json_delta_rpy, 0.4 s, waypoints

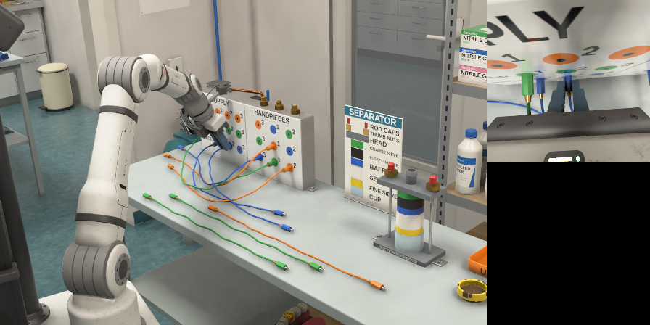R 562 452 65, 49 12 -86, 24 -97 0, 11. Base. Camera -160 -1192 722, 40 84 -37, 89 -45 -6

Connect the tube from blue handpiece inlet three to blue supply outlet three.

{"arm": {"position": {"x": -1.8, "y": -0.9, "z": 0.8}, "rotation": {"roll": -0.1, "pitch": -0.4, "yaw": 0.0}, "grip": 0.24}, "base": {"forward": -0.3, "left": 0.0, "turn_left": 0.0}}
